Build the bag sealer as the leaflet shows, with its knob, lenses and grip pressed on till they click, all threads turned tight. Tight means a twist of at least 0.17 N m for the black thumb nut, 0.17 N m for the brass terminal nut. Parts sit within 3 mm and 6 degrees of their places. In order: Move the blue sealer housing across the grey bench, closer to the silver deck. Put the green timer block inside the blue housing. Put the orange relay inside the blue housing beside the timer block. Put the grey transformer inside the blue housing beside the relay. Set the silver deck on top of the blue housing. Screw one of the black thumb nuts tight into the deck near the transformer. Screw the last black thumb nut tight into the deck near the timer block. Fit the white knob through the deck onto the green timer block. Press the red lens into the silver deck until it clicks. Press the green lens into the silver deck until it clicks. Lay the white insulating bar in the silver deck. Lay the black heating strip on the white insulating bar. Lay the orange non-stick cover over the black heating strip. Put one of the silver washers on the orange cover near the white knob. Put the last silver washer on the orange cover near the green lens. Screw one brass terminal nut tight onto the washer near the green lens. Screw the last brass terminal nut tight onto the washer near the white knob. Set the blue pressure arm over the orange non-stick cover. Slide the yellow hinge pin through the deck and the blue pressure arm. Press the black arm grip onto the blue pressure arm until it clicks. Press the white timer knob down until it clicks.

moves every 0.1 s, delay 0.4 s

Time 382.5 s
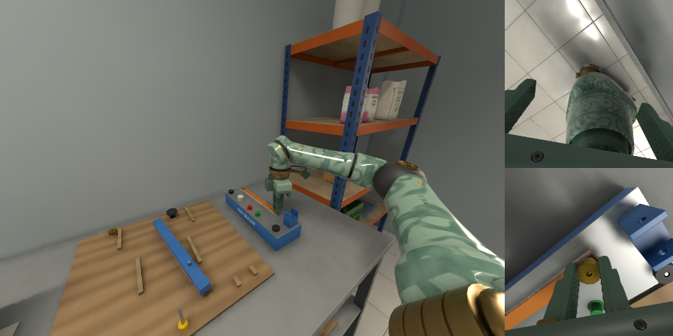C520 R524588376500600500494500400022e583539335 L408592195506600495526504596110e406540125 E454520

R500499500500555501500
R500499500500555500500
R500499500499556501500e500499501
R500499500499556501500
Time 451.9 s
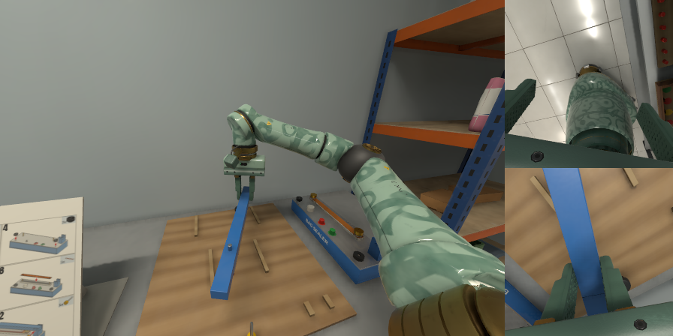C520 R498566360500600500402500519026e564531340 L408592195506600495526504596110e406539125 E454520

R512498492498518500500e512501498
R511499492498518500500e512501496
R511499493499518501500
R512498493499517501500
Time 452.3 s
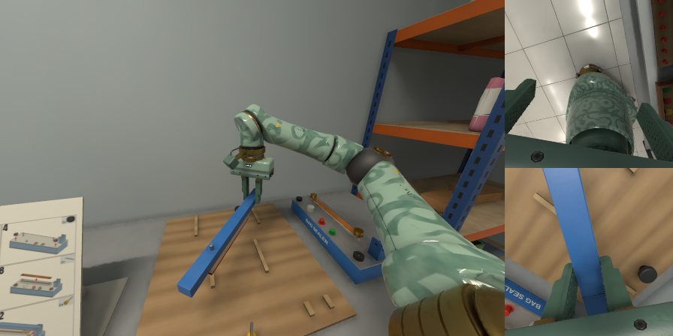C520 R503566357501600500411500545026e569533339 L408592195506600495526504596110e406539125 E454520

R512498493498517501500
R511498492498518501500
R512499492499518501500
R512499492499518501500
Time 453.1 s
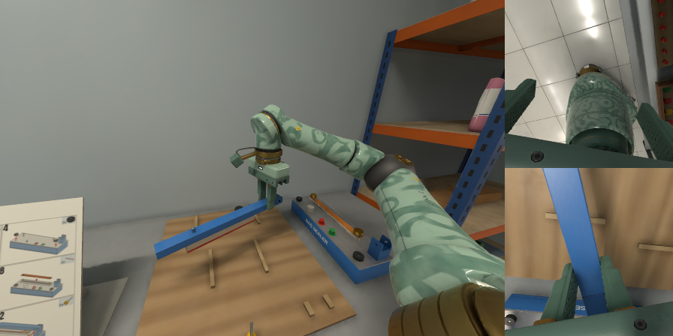C520 R513566351500600500449500586026e579536336 L408592195506600495526504596110e406539125 E454520

hold
R500498499500500501500
hold
hold
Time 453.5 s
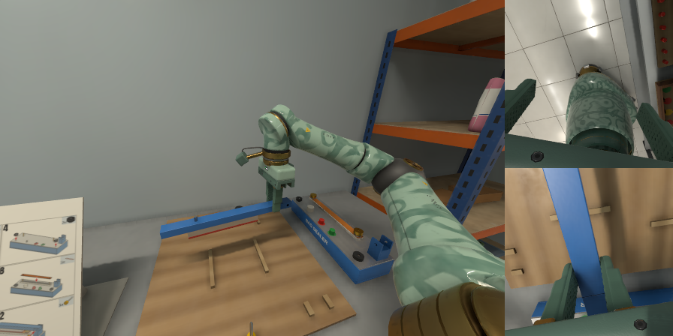C520 R516566349500600499467501594026e582537335 L408592195506600495526504596110e406539125 E454520

hold
R505499496500508502500
R510499494500516502500
R512498493499519502500
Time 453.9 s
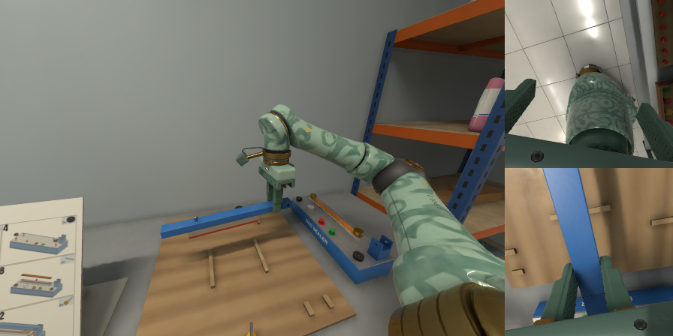C520 R516566349500600500467500594026e582537335 L408592195506600495526504596110e406539125 E454520

R511498493498518501500
R511498493499518501500
R511498492500518501500
R512498493500518501500
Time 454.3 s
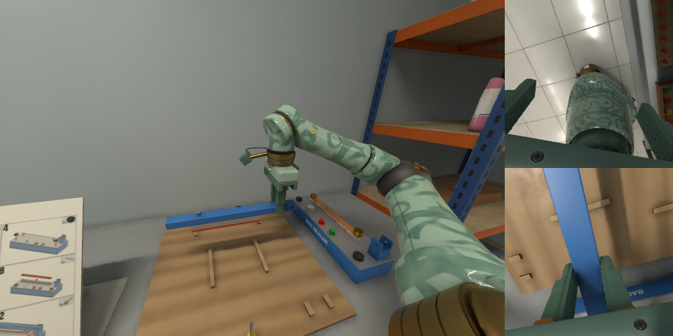C520 R520566347499600500486500599026e585539333 L408592195506600495526504596110e406539125 E454520

R512498493499518501500
R512498494499518502500
R512498494500518502500
R512498494500518501500
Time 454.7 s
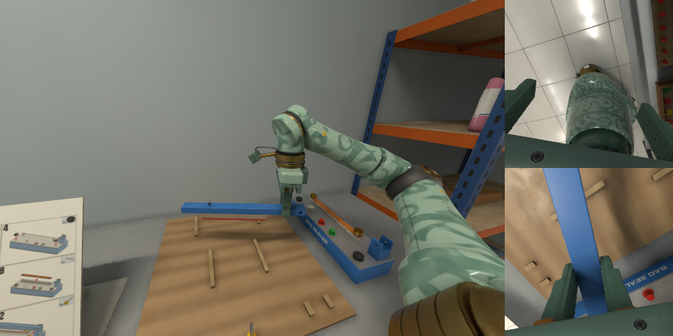C520 R525566344500600500514500599026e589540331 L408592195506600495526504596110e406539125 E454520

R512499495500518501500
R512499495500518501500
R512498495500518501500
R513498496500518501500
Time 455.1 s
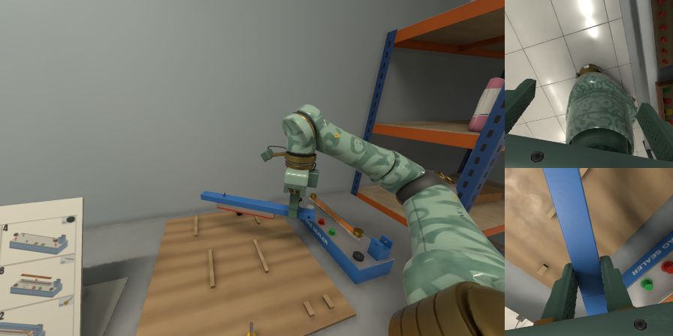C520 R530566341500600500542500591026e593542328 L408592195506600495526504596110e406539125 E454520

R516498496501518501500
R528498496501518502500
R542498496500517502500
R551499499500518501500
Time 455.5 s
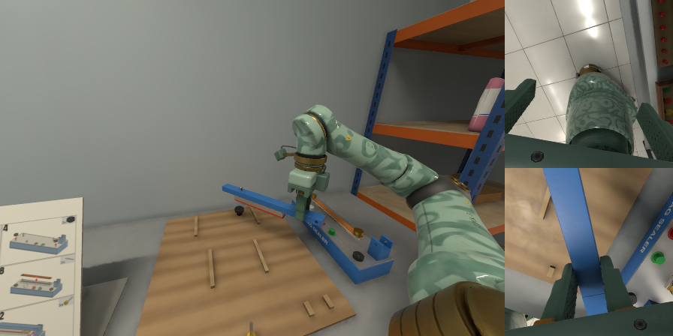C520 R535566339500600499566501575026e598544325 L408592195506600495526504596110e406539125 E454520

R553499503501518500500e533496456
R554498506501518500500e530489453
R553499507501518500500e525488454
R549506508502515500500e519490458
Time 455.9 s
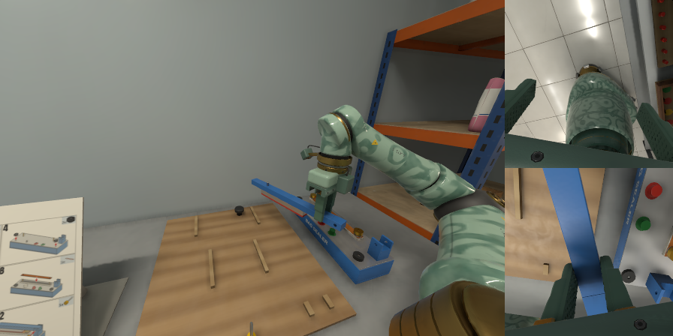C520 R551566338499600499584502554026e609548313 L408592195506600495526504596110e406539125 E454520

R543514508502511500500e514497465
R527520505
R511521502
R502513501
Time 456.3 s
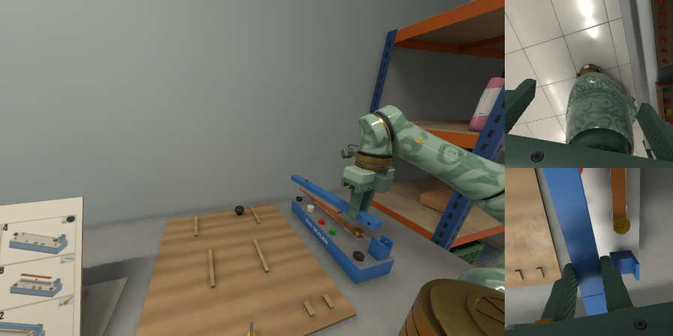C520 R574567340499600499595501531026e620543294 L408592195506600495526503597110e406539125 E454520

R500503500
hold
R500498500502501500500
R500499500
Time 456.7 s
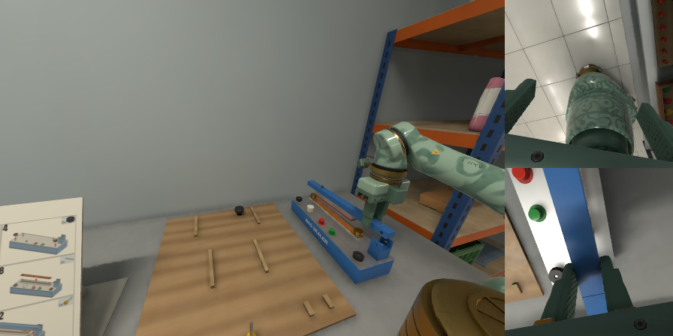C520 R581575342499600499596501526026e622545288 L408592195506600495526504596110e406539125 E454520

R500499500502500500500
hold
hold
R500498499502500501500
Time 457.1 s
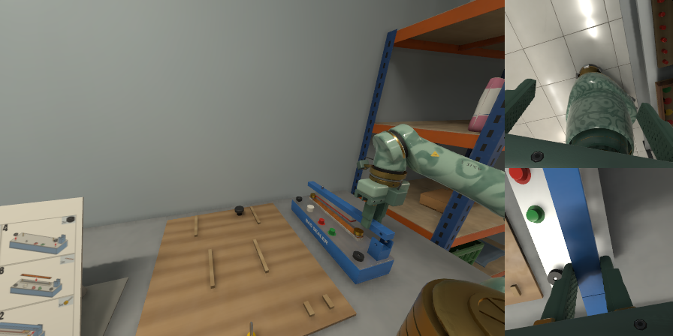C520 R581575342500600500597500525026e622546288 L408592195506600495526504596110e406539125 E454520

R500499499502500503500
R499500500502500505500
R499501500502500506500
R499501499501500505500
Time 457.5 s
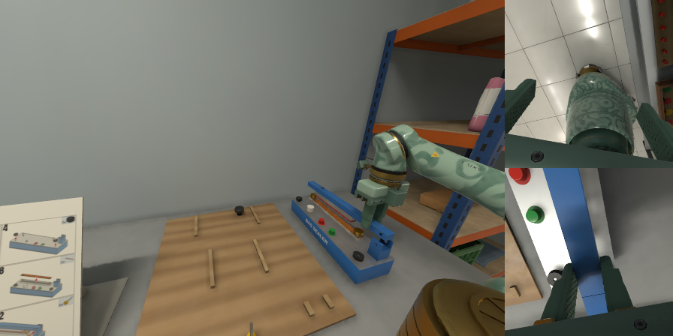C520 R581575341499600501597500526026e622546287 L408592195506600495526504596110e406539125 E454520

R500500499501501505500
hold
R500499500502500502500
R499501500
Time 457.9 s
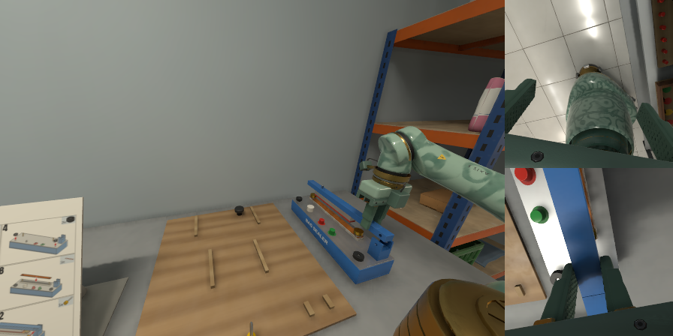C520 R581576341492600501596507526026e623549286 L408592195506600495526504596110e406539125 E454520

R500502500
R501501500
R502499500
R502499500502500500500
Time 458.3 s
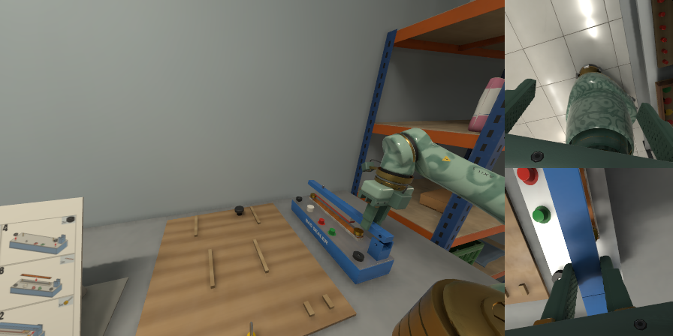C520 R580577341489599502596510525026e623551285 L408592195506600495526504596110e406539125 E454520

R502499500502500499500
R501499500502500497500
R501500500503500495500
R501501500503500494500
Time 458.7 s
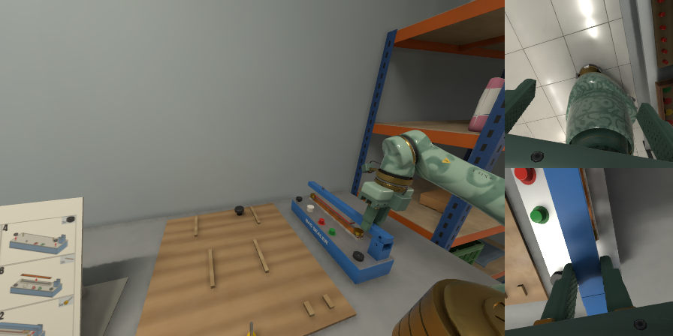C520 R581578341489599502596510525026e623551284 L408592195506600495526504596110e406539125 E454520

R500502500503500495500
R500502500502500497500
R500502500502500498500
R500501500
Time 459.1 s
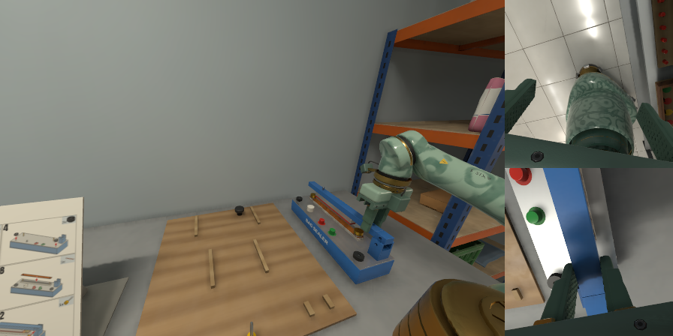C520 R581578341496600504597503525026e623549285 L408592195506600495526504596110e406539125 E454520

hold
hold
R500502500
R500506500
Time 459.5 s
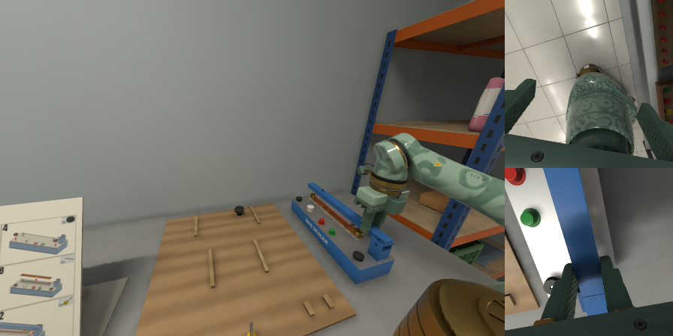C520 R581580341500600505597498525026e623549285 L408592195506600495526504596110e406539125 E454520

R500505500
R500503500500500500510
R500501500500500500508
R500499500
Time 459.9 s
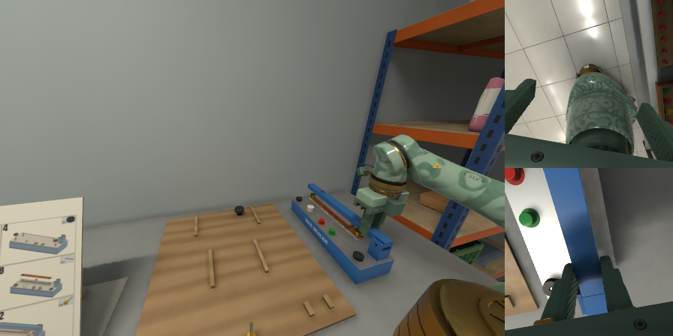C520 R581582341500600505597498525026e623550285 L408592195506600495526504596110e406539125 E454520

R499489499
R496478497500499500500
R483476491498497500500
R469481484496493499500e492491523
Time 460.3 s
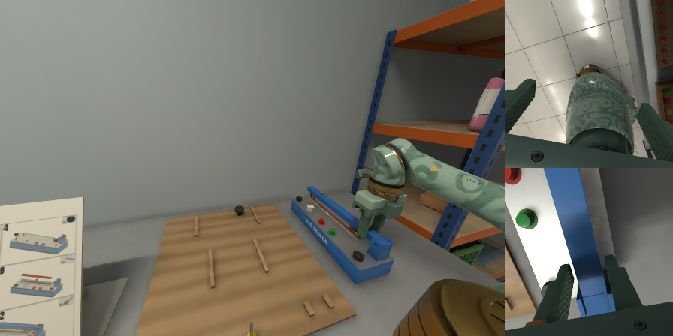C520 R581582342500600504597498525036e623550285 L408592195506600495526504596110e406539125 E454520

R460489480494489498500
R456496478492486497500
R455500477490485496500
R455501477490484496500
